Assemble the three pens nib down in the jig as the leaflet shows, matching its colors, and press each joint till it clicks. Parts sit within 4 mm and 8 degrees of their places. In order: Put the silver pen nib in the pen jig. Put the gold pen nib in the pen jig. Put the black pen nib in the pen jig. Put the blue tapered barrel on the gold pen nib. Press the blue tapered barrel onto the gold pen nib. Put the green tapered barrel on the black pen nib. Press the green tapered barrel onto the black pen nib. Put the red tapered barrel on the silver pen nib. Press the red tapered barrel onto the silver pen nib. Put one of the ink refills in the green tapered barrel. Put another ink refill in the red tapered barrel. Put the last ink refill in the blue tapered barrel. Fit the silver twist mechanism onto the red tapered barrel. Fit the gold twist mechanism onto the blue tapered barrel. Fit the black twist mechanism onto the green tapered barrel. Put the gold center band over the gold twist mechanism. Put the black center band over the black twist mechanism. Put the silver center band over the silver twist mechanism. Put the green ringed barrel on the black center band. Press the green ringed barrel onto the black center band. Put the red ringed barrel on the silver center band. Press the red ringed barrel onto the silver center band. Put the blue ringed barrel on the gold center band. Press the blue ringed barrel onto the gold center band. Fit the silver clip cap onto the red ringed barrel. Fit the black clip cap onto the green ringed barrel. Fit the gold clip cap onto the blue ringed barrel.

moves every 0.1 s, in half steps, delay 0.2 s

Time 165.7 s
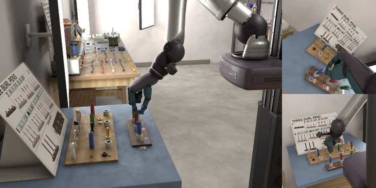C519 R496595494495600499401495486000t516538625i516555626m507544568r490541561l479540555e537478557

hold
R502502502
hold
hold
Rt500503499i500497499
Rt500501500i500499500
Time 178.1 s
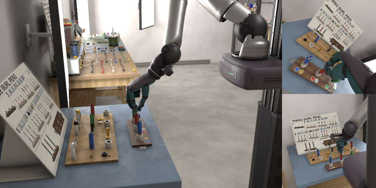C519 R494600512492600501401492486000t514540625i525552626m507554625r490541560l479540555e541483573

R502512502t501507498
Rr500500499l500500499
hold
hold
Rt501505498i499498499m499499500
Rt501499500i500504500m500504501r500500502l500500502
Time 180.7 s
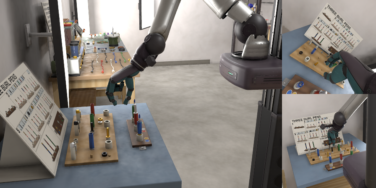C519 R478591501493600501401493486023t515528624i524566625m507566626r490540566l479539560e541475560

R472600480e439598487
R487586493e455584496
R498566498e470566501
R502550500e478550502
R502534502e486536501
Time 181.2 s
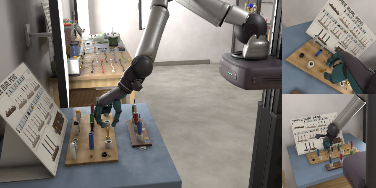C519 R468609494493600501401493486023t515528624i524566625m507566626r490540566l479539560e526493555

R502520500e490524499
R502510500500500500500e496512500
hold
hold
hold
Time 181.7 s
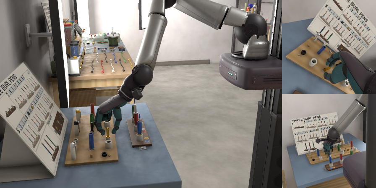C519 R468615494493600501401493486023t515528624i524566625m507566626r490540566l479539560e524500556

hold
Rt500504500i500495500m500494500
R500498502
Rt500504500i500495500m500494499
Rt500504500i500495500m500494499
Rt500504500i500495500m500494500
Rt500504500i500495500
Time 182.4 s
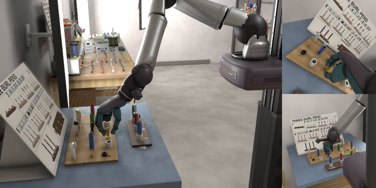C519 R468615494493600501401493486015t515532624i524561625m507560626r490540566l479539560e524500556

Rt500505500i500494500m500495500
Rt500505500i500494500m500495500
Rt500501500m499498500
Rt500504498i499498498m499498498r500500499l500500499
Rt501506498i499498498m499498498r500500497l501500497
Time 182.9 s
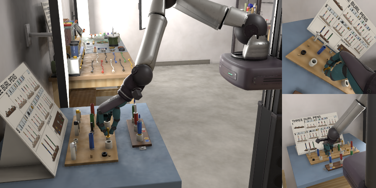C519 R468615494493600501401493486003t515537625i524554626m507553626r490540566l479539560e524500556

Rt501508497i499497498m500496498
Rt500506498r500500497
Rr500501497l500501498
Rt500505499i499496499
Rl500501498
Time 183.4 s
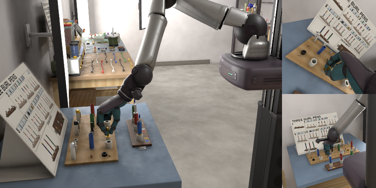C519 R468615494493600501401493486000t515538624i524554625m506551625r490540563l479539557e524500556

hold
hold
Rt501506498r500501499l500500499
Rt501507498
hold
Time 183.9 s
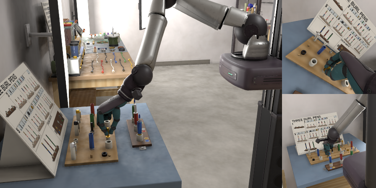C519 R468615494493600501401493486000t515538624i524553625m506551625r490541560l479540555e524500556

Rr500500499
hold
hold
R502492500
R502482502
R504466502
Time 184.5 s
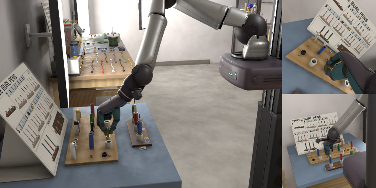C519 R468615494493600501401493486000t515539624i524554626m506551625r490541559l478540554e524500556

R508450501
R522426500e530436499
R540408498e544418502
R564396498e556404503
R582396497e566400502
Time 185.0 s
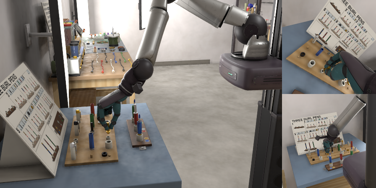C519 R469608494493600501401493486000t515539624i524554626m506551625r490541559l478540554e526494555

R598404495e572402500
R606416495e572410496
R602440495e560432495
R588466496
R564492498
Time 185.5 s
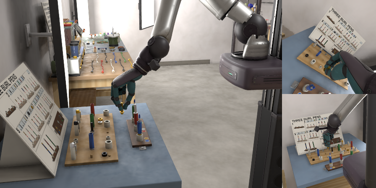C519 R482591493492600500401492486000t515539624i524554626m506551625r490541559l478540554e539475556

R538508501
R520512500i499495498m500499500
R510510501
hold
hold
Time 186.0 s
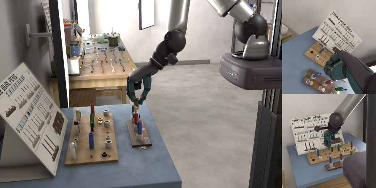C519 R496586493493600501401493486000t515539624i524554626m506551625r490541559l478540554e543470555

hold
R504506504498500500500
R507512505494500501500
R508518505
R508520503494500503500
R506518503
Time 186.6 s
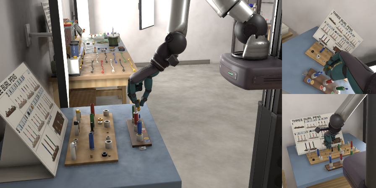C519 R497588493493600500401493486000t515539624i524553625m506551625r490541559l478540554e542472556

R504518502
R502518502
R502522502
R502528502
R502532500
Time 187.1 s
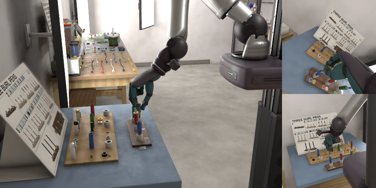C519 R497592493492600498401492486000t515539624i524553625m506551625r490541559l478540554e539476558

R502532500e474538506
R502532500
R502530502
R502528502
R502526502
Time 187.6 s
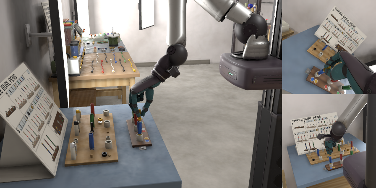C519 R498598493492600497401492486000t515539624i524553625m506551625r490541559l478540554e535482559

R502522500
R504518502
hold
R504510502
hold
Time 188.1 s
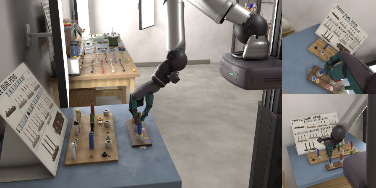C519 R497602493492600497401491486000t515540624i524553625m506550624r490541559l478540554e532486559

hold
Rt502504499i499497499
Rt501502500i500499500
Rt500499500i500501500m500501500
Rt500497500i500504500m500504501
Rt500496500i500506500m500507501
Rt501488500i501512500m500516502r500500502l500500502
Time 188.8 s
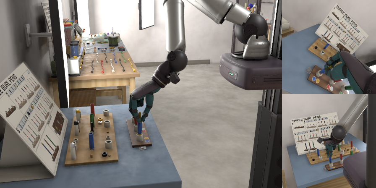C519 R497602493491600497401491486000t514538625i524553625m506549623r490541559l478540554e531486559

Rt501487500i500511500m500520503r500500503l501498503
Rt501493500i499507500m500521504r500500504
Rt500499500m500519504l501499503
Rt500503500m501515504r500500502
R502498502m501501501r500500502
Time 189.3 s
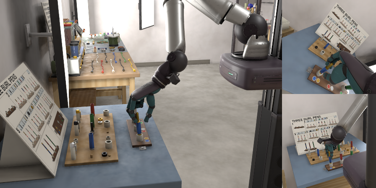C519 R498603493492600497401491486022t515526624i525565625m506560622r490541561l479539556e531487559

R502486502t500501500m500493500l500500501
R502472502m500491499l500500501
R502448502m500494499r500499501
R502426502m500497500e550428498
R500416502r500499501e560422497
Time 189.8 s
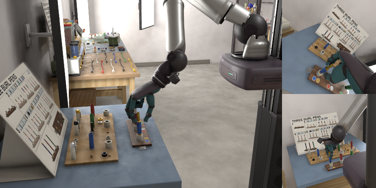C519 R498602493492600497401492486025t515528624i524566625m506569626r490541565l479538559e532486559

R492420503e560426497
R469436509e550444496
R441454517502500498500e534466499
R408476528
R385496536
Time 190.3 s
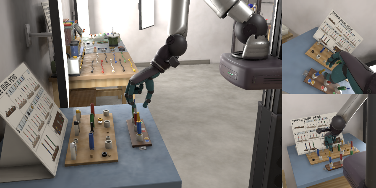C519 R496588493492600498401491486024t515528624i524566625m506566626r490540566l479539559e542472558

R373514539502500500500
R369528540e456546500
R371542540502500500500e448560499
R375554539
R389568536502500502500
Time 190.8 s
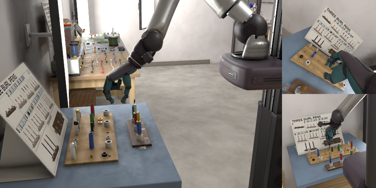C519 R475587499493600499401493486024t515528624i524566625m506566626r490540566l479539559e541474558

R408578530502500502500
R438586522
R465588513502500502500e455586508
R487580507e465578513
R498568502e473566514
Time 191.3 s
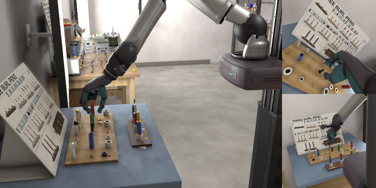C519 R455598506494600500401494486024t515528624i524566625m506566626r490540566l479539559e530488557

R500550500e481552510
R502538500
R502524502
R502514502
hold
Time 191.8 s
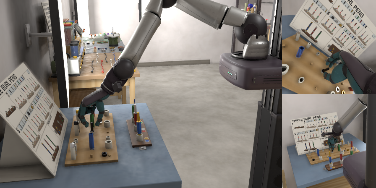C519 R452612507493600501401493486024t515528624i524566625m506566626r490540566l479539559e525500559

hold
hold
hold
Rt500505500i500496500m500495500
hold
Rt500505500i500496500m500494500
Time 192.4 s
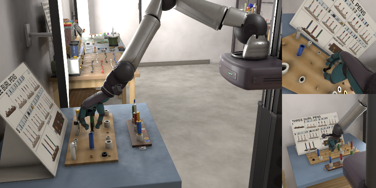C519 R452615507493600501401493486024t515528624i524566625m506566626r490540566l479539559e524502559

Rt500505500i500496500m500494500
Rt500505500i500496500m500494500
Rt500505500i500496500m500494500
Rt500505500i500495500m500494500
Rt500505500i500495500m500495500
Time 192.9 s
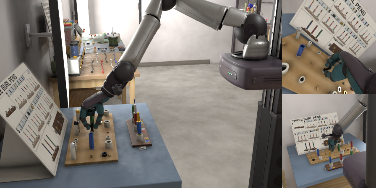C519 R452615507493600501401493486009t515535625i524560625m506557626r490540566l479539559e524502559

Rt500502500i500495500
Rt500503499i500499500m500498499
Rt500508497i499498499m500497498r500500498l500501499
Rr500500497l500500498
Rt500508497i499496498m500496498l501500497
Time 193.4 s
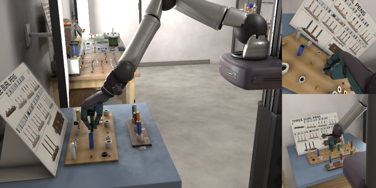C519 R452615507493600501401493486002t515537625i524555626m506552626r490540566l479539559e524502559

Rt500507498r500500497l501500497
hold
R502494500i499496499r500500497l500501498
R502486500
R504472500
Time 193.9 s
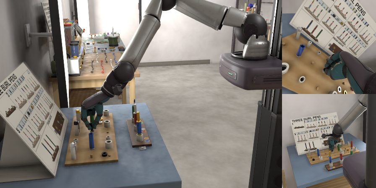C519 R452615507493600501401493486000t515540624i524556625m507550625r491540562l479539556e524502559

R506456503r499501499l500501499
R519436512
R538418525e544422516
R562408541e563408531
R581408555e578404541
